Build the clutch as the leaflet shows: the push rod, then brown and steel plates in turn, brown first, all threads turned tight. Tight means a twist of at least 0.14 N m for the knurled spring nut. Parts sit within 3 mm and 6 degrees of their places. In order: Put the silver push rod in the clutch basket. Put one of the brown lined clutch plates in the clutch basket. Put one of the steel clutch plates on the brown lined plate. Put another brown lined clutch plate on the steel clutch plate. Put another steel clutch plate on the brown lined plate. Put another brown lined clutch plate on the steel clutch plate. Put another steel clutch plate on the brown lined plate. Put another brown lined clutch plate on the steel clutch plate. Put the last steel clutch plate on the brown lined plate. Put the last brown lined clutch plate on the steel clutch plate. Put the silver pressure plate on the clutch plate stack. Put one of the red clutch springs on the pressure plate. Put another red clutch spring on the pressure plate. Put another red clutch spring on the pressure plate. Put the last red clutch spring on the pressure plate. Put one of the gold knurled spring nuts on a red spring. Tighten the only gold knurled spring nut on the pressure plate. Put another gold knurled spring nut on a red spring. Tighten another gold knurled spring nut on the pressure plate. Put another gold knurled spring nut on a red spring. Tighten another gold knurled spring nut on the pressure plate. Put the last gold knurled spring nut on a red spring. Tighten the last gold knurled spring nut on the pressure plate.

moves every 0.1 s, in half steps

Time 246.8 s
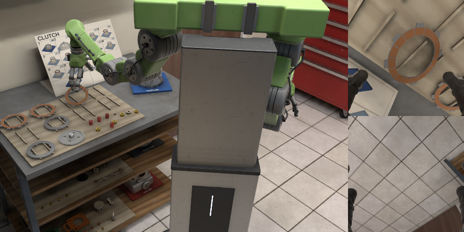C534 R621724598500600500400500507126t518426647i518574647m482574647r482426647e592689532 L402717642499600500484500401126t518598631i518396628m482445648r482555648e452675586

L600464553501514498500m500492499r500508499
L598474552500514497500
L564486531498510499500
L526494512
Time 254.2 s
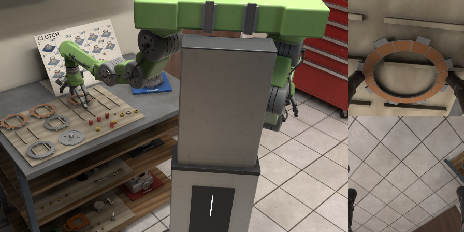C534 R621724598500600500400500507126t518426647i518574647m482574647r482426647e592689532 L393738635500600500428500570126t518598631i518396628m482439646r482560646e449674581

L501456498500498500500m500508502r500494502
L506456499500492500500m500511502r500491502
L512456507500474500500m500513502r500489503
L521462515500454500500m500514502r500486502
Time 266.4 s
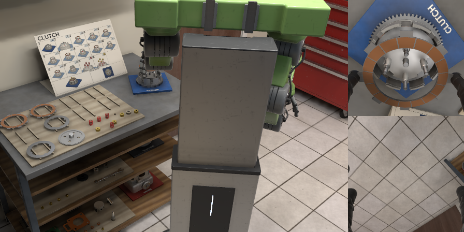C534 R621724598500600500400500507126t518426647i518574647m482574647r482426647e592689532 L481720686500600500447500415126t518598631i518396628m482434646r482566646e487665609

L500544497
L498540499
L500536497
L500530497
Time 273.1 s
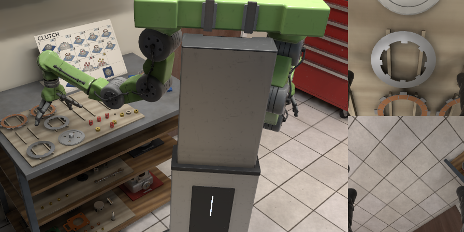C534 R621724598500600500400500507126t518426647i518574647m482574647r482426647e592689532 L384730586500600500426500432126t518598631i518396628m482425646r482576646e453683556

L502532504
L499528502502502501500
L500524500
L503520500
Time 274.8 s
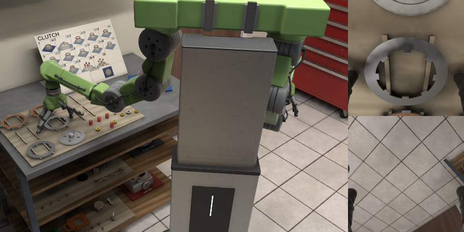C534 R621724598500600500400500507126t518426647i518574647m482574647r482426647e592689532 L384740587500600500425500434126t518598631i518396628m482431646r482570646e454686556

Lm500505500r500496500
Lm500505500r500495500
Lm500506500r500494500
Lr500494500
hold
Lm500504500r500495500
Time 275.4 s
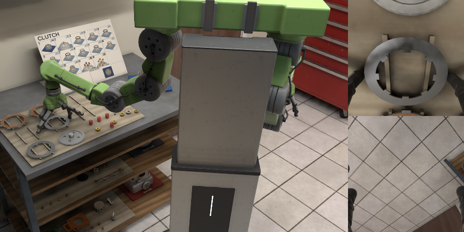C534 R621724598500600500400500507126t518426647i518574647m482574647r482426647e592689532 L384740587500600500425500434126t518598631i518396628m482439646r482561646e454686556

hold
Lm500504500r500496500
Lm500506501r500494501
Lm500508501r500491501
Lm500510502r500489502
Lm500512502r500488502
Lm500513502r500488502
Lm500514502r500487502
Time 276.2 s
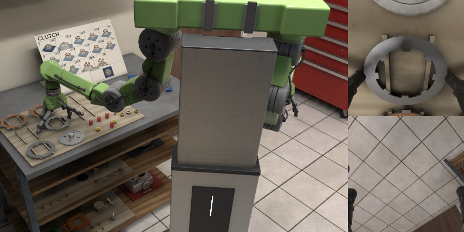C534 R621724598500600500400500507126t518426647i518574647m482574647r482426647e592689532 L384740587500600500425500434126t518598631i518396628m482441646r482559647e454686556

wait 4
L502498497
L502496497
L502494497
L501492498
L501488498
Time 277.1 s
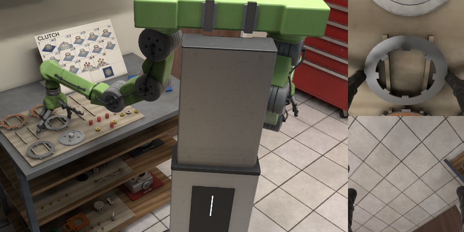C534 R621724598500600500400500507126t518426647i518574647m482574647r482426647e592689532 L384739587500600500425500434126t518598631i518396628m482441647r482559647e454686556

L503486500
hold
hold
hold
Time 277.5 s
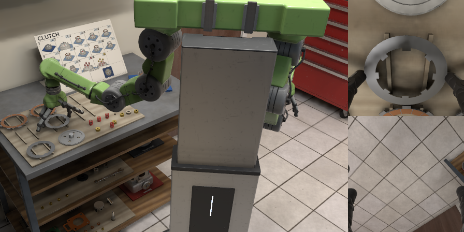C534 R621724598500600500400500507126t518426647i518574647m482574647r482426647e592689532 L384738587500600500425500434126t518598631i518396628m482441647r482559647e454686556

L501480498
L503462500
L506444502
L515436511501498498500
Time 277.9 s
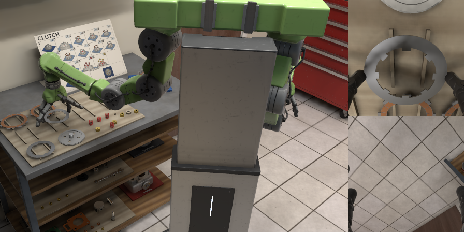C534 R621724598500600500400500507126t518426647i518574647m482574647r482426647e592689532 L385730588500600500425500434126t518598631i518396628m482441647r482559647e454684556

L532430528500496500500
L550432546500494500500
L563442563500494500500
L570454571500494497500
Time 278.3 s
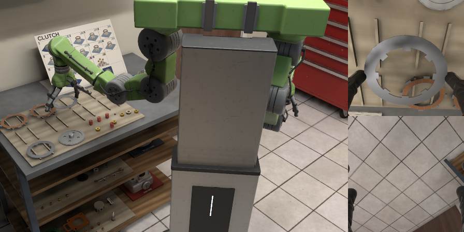C534 R621724598500600500400500507126t518426647i518574647m482574647r482426647e592689532 L393719596499600501428500431126t518598631i518396628m482441647r482559647e457680559

L575466574500494497500
L576472575500494497500
L578476576501494498500
L578478576501494498500
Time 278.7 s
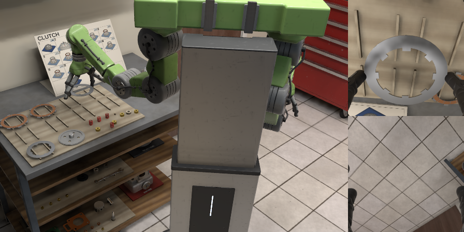C534 R621724598500600500400500507126t518426647i518574647m482574647r482426647e592689532 L408713612500600500431500428126t518598631i518396628m482441647r482559647e463677565

L578484576501494498500
L578486576501494498500
L578488576500494500500
L578486576500494500500
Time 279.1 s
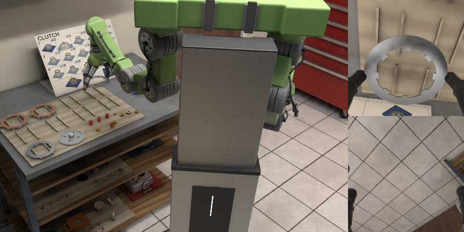C534 R621724598500600500400500507126t518426647i518574647m482574647r482426647e592689532 L426710630499600500434499424126t518598631i518396628m482441647r482559647e468675571

L578488576501494498500
L576490575501494498500
L577492578503494500500
L578494576503494500500
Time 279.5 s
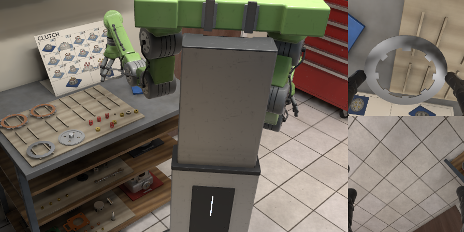C534 R621724598500600500400500507126t518426647i518574647m482574647r482426647e592689532 L440708644500600499438499422126t518598631i518396628m482441647r482559647e472673580

L578494576501494498500
L578494576501494498500
L578496576503494500500
L576498575503494500500
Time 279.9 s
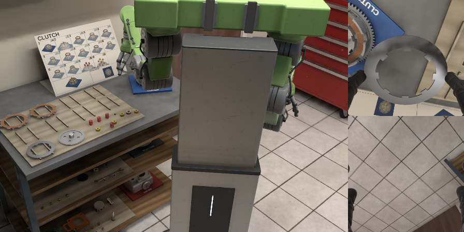C534 R621724598500600500400500507126t518426647i518574647m482574647r482426647e592689532 L458708662500600499442499419126t518598631i518396628m482441647r482559647e477672592

L576500575503494500500
L576502575503494500500
L573508573503494500500
L567514568
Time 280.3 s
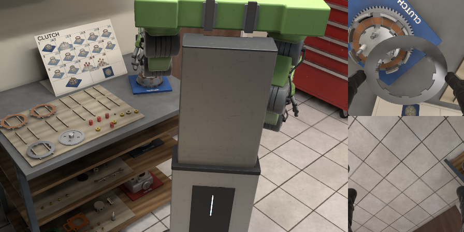C534 R621724598500600500400500507126t518426647i518574647m482574647r482426647e592689532 L473710678500600499445499416126t518598631i518396628m482441647r482559647e483670604

L554522554503496500500
L541528539
L522530521
L509526509
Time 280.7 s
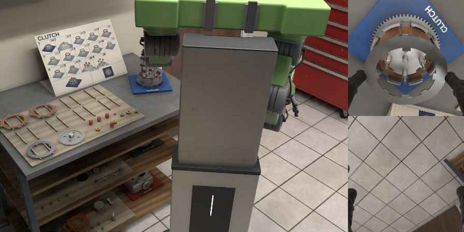C534 R621724598500600500400500507126t518426647i518574647m482574647r482426647e592689532 L481716686500600499447499416126t518598631i518396628m482441647r482559647e487666610

L498516499
hold
hold
hold
hold
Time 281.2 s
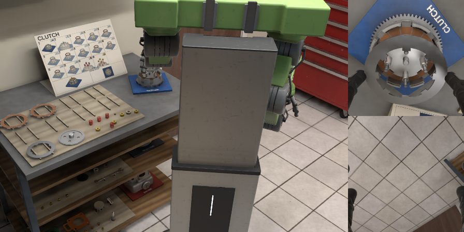C534 R621724598500600500400500507126t518426647i518574647m482574647r482426647e592689532 L481717686500600500446500416126t518598631i518396628m482441647r482559647e487667610

hold
hold
L497496498
hold
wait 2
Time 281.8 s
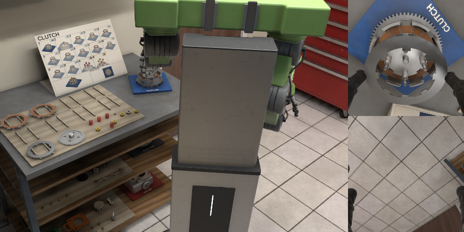C534 R621724598500600500400500507126t518426647i518574647m482574647r482426647e592689532 L480717686500600500446500416126t518598631i518396628m482441647r482559647e487667610

L501510498
L501522498498498499500
L500528497
L500526497
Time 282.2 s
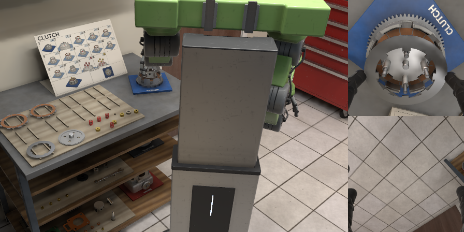C534 R621724598500600500400500507126t518426647i518574647m482574647r482426647e592689532 L480721686501600499447500415126t518598631i518396628m482441647r482559647e487667610

L500524497
L501520498
L502516497507500507500
L504514495513502517500
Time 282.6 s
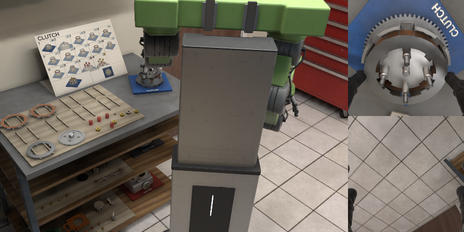C534 R621724598500600500400500507126t518426647i518574647m482574647r482426647e592689532 L480726686498600502447500415126t518598631i518396628m482441647r482559647e487669609

L505512494512500521500
L504510495510500520500
L502508497
L501506498504500505500
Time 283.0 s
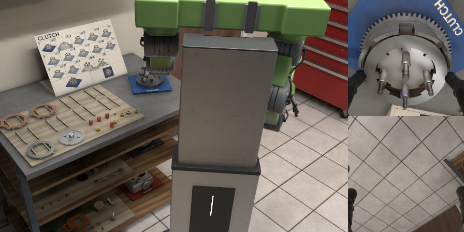C534 R621724598500600500400500507126t518426647i518574647m482574647r482426647e592689532 L481728686487599508447499415126t518598631i518396628m482441647r482559647e491675604

L500502497
L500502497
hold
L500502497
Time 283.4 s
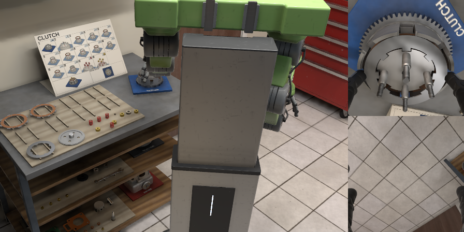C534 R621724598500600500400500507126t518426647i518574647m482574647r482426647e592689532 L481729686487599508447500415126t518598631i518396628m482441647r482559647e491675604

L498502499
L498502499
L498500499500500497500
L498502499498500493500
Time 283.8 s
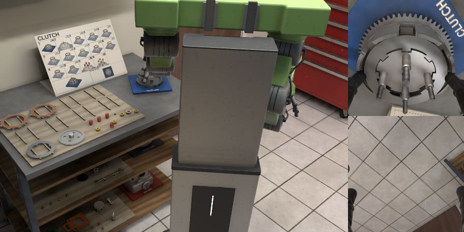C534 R621724598500600500400500507126t518426647i518574647m482574647r482426647e592689532 L481730686487599508447500415126t518598631i518396628m482441647r482559647e491675604

L498502499494500491500
L496500499492500487500
L496498499490500483500
L496496499489500482500
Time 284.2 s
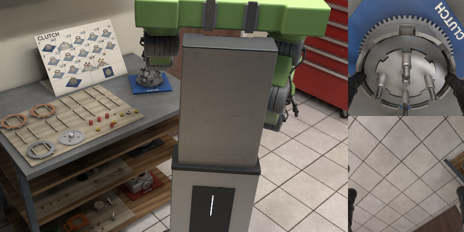C534 R621724598500600500400500507126t518426647i518574647m482574647r482426647e592689532 L480730686496600502447500415126t518598631i518396628m482441647r482559647e488671607

hold
hold
L500500497m500502500r500498500
Lm500503499r500497499
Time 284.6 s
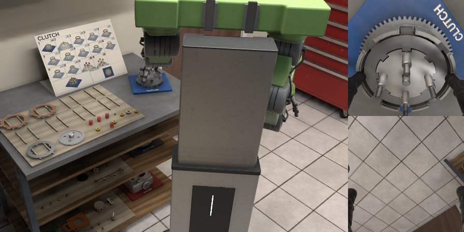C534 R621724598500600500400500507126t518426647i518574647m482574647r482426647e592689532 L480730686501600499447500415126t518598631i518396628m482441647r482560647e487668609

hold
Lm500505500r500495500
Lm500498501r500502501
Lm500504503r500496503
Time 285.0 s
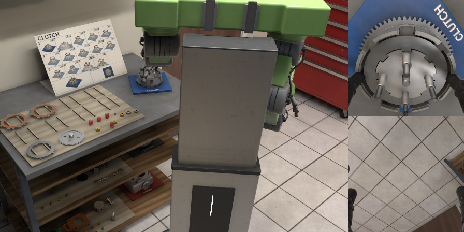C534 R621724598500600500400500507126t518426647i518574647m482574647r482426647e592689532 L480730686501600499447500415126t518598631i518396628m482440646r482561646e487668609

Lm500505503r500495503
Lm500505503r500495503
Lm500504503r500496503
Lm500501502r500499502
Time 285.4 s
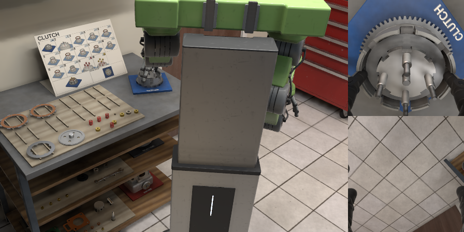C534 R621724598500600500400500507126t518426647i518574647m482574647r482426647e592689532 L480730686500600500447500415126t518598631i518396628m482442649r482558649e487668609

L500502497498500499500m500496500r500504500
Lm500489498r500512497
Lm500485496r500515496
Lm500485496r500515496
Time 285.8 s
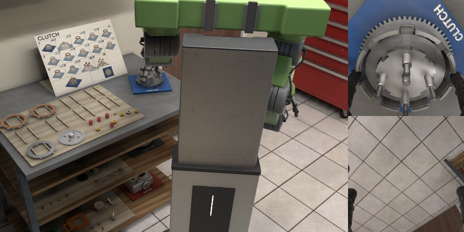C534 R621724598500600500400500507126t518426647i518574647m482574647r482426647e592689532 L480730686501600499447499415126t518598631i518396628m482431647r482569647e487668610

Lm500487495r500511496
Lm500494499r500505499
Lm500498500r500501500
Lm500502501r500499501
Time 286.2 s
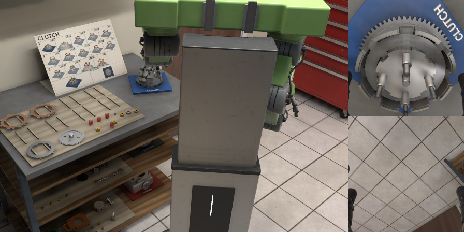C534 R621724598500600500400500507126t518426647i518574647m482574647r482426647e592689532 L480730686501600499447499415126t518598631i518396628m482423645r482577645e487668610

Lm500502501
L500488497
L500470497
L500454497
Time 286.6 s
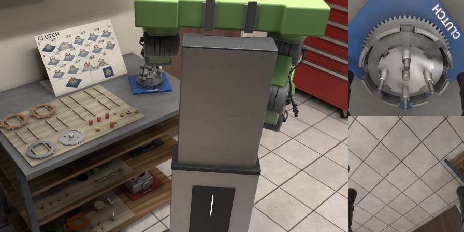C534 R621724598500600500400500507126t518426647i518574647m482574647r482426647e592689532 L480727686501600499447500415126t518598631i518396628m482424646r482575646e487667609

L500448497
L493450493501500498500
L480458483
L456472468
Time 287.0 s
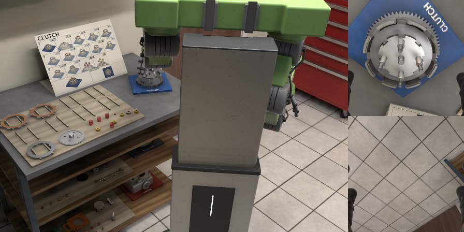C534 R621724598500600500400500507126t518426647i518574647m482574647r482426647e592689532 L479718685502600500447501415126t518598631i518396628m482424646r482575646e486668609

L428484453497504500500
L409496441497518498500
L401500435495540496500
L402502434495558496500
